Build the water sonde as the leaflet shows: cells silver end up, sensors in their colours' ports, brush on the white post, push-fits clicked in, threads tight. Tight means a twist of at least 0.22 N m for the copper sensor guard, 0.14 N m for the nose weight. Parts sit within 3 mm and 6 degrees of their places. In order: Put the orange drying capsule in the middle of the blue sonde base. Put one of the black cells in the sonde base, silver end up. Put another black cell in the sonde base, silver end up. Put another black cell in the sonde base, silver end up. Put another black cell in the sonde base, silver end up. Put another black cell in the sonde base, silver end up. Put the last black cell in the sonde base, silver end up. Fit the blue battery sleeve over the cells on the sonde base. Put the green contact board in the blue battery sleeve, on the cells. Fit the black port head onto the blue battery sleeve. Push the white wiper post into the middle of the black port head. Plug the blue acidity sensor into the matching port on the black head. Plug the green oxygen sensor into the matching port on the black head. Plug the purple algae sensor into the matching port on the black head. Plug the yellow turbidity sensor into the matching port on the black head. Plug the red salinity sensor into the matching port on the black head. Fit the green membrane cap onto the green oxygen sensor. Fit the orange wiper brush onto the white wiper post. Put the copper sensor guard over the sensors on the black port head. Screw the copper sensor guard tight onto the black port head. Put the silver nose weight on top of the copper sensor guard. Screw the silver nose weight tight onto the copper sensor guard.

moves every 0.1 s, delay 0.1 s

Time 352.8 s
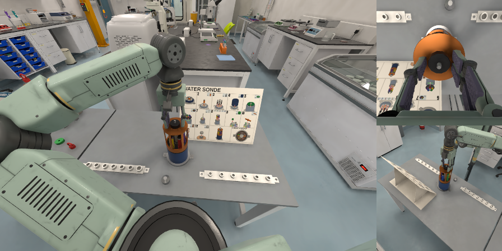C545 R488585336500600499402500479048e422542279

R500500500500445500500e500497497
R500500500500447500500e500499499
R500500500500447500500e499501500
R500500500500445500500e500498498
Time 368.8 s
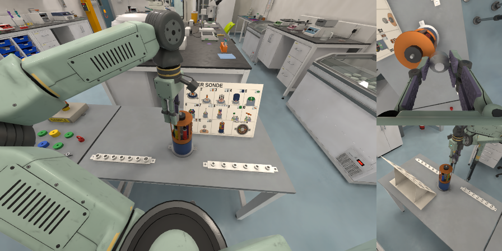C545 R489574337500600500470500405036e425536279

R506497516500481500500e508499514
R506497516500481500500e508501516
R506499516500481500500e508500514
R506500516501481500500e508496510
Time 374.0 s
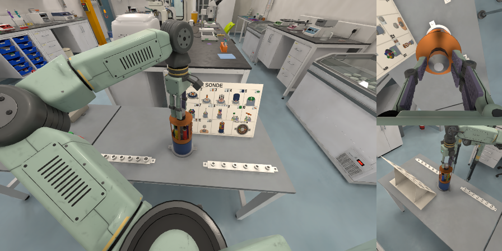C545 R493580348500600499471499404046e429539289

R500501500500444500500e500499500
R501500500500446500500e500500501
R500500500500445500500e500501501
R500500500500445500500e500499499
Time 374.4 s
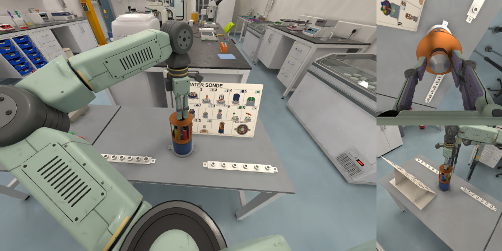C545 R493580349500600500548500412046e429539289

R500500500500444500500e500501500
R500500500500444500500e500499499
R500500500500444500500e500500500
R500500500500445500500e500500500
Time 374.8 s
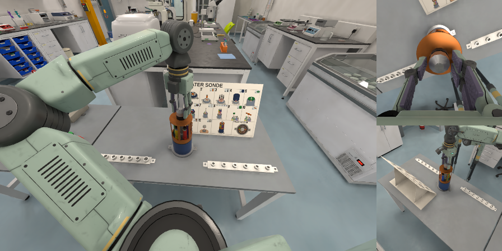C545 R493580349500600500598500482046e429538288

R500500500500445500500e500499499
R500500500500445500500e500501501
R500500500500444500500e500499500
R500500500500445500500e500500500
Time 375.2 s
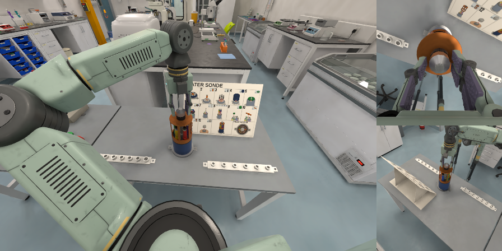C545 R493580349500600500582500558046e429539288

R500500500500446501500e500501501
R500500500500444500500e501499500
R500500500500444500500e500501500
R500500500500446500500e501496497
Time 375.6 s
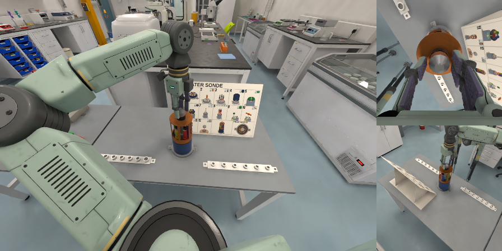C545 R493580349500600500518500598046e429538288

R500500500500458500500
R500500500500471500500
R500500499500485500500
R500500500
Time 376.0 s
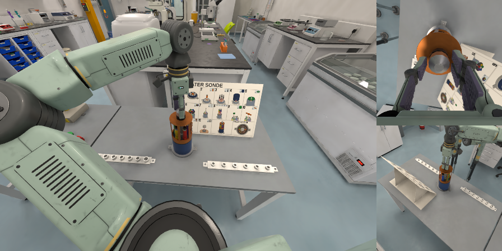C545 R493580349500600500474500597046e430535286

hold
R500500500500500500460
R500500500500500500460
R500500500500500500460
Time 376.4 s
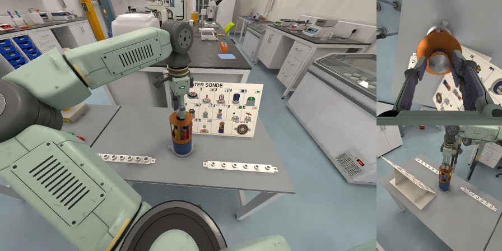C545 R493580348500600500472500596039e430534286

R500500500500500500461
hold
hold
R500500500500502500500
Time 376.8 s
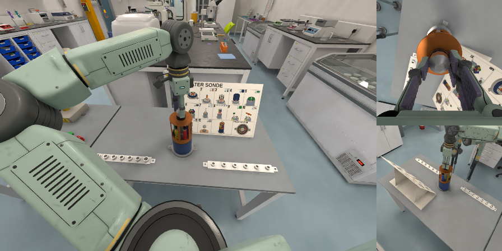C545 R493580348500600500472500596036e430534286

R500500500500512500500
R500500500500524500500
R500500500500539500500e495520512
R500500500500550500500
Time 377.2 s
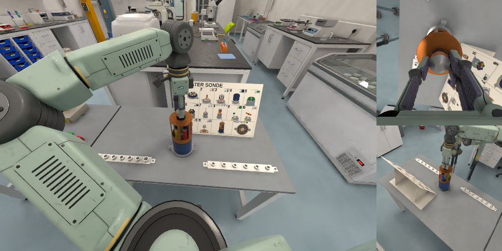C545 R493580348500600500495500600036e429539289

R500500500500555500500
R500500500500555500500
R500500500500556500500e499513508
R500500500500556500500e500506504
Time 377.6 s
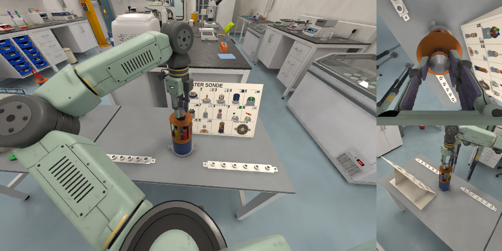C545 R493580348500600500566500575036e428547293

R500500500499556500500e500500500
R500500500499556500500e500497498
R500500500499556500500e500499500
R500500500500557500500e500500500
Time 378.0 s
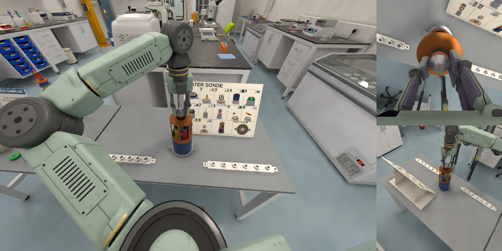C545 R493580349500600500600500505036e428547293

R500500500500557500500e500503502
R500500500499556500500e500498499
R500500500499556500500e500499500
R500500500500556500500e500499499
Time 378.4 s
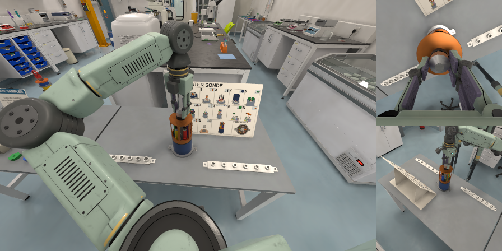C545 R493580349500600500566500424036e428547293

R500500500500556500500e500503501
R500500500499556500500e500501500
R500500500499556500500e500498499
R500500500500557500500e500500500
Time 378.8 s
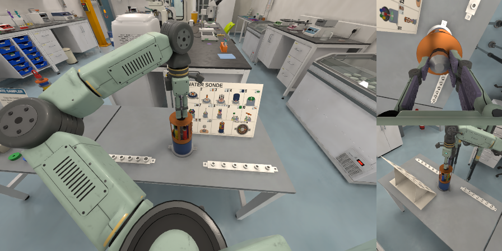C545 R493580349500600500502500400036e428547293

R499500500499557500500e500497499
R499500500499556500500e500502502
R499500500500556500500e500500500
R500500500500556500500e501502502
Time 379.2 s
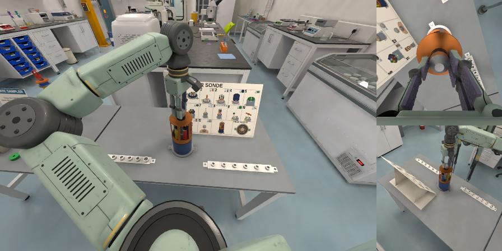C545 R493580349500600500422500437036e427548294

R500500500500556500500e501498500
R500500500500557500500e501496499
R499500500500556500500e500500500
R499500500500554500500
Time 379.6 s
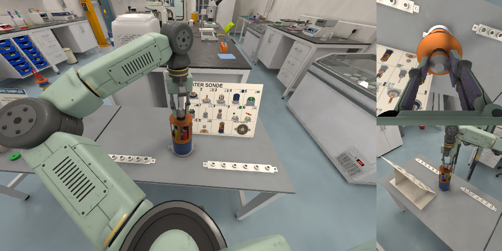C545 R493581348500600500400500502036e427547293

R500500500500542500500
R500500500500530500500
R500500500500515500500
hold
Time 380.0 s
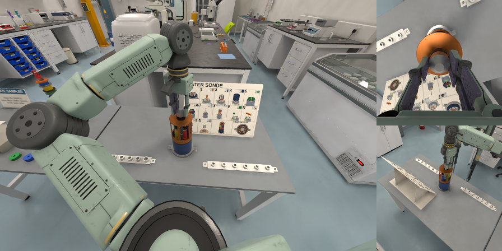C545 R493580348500600500415500553036e427552296

hold
R500500500500500500510
hold
hold
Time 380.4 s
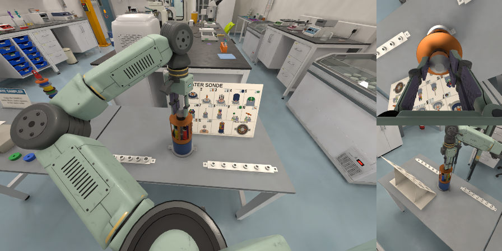C545 R493580348500600500416500555041e428552296

hold
R500500500500498500500
R500500500500488500500
R500500500500476500500
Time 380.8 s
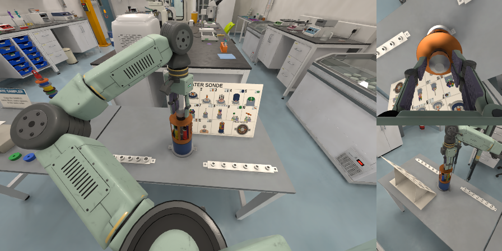C545 R493580348500600500415500552046e427552296

R500500500500462500500e501481489
R500500500500451500500
R500499500500446500500
R500499500500444500500
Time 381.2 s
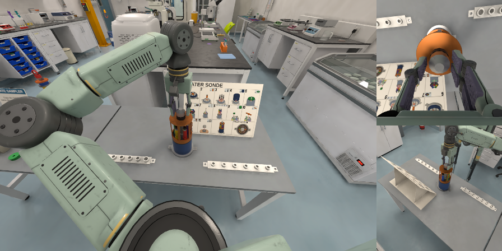C545 R493580348500600500400500498046e428543291

R500500500500444500500e503483491
R500500500500444500500e502489494
R500500500500445500500e500499499
R500500500500445500500e500500500
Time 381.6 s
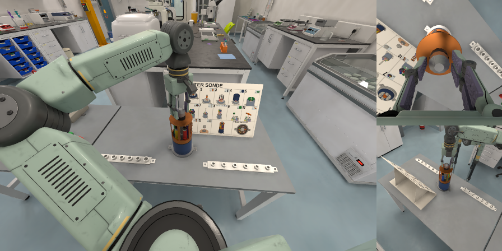C545 R493581348500600499432499427046e429539289

R500500501500444500500e500501500
R500500500500445500500e500500500
R500500500500445500500e500499499
R500499500500445501500e499501501
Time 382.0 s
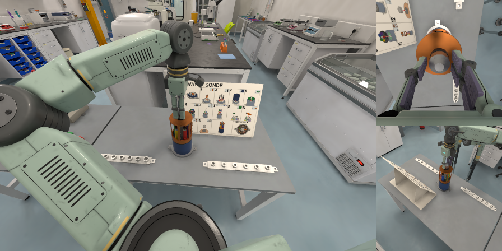C545 R493580348500600499503499400046e429538288

R500500500500444501500e500500500
R500500500501444500500e500501500
R500500500501445500500e499501499
R500500500500445500500e499502501
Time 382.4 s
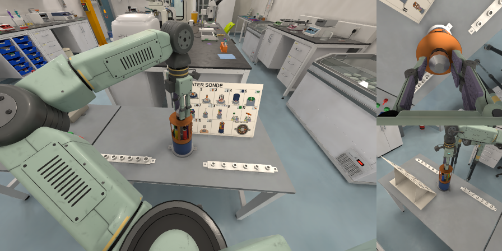C545 R493580348500600500580500440046e429539288

R500500500500445500500e500502502
R500500500500445500500e499504502
R500500500500445500500e500499499
R500500500500445500500e500501501
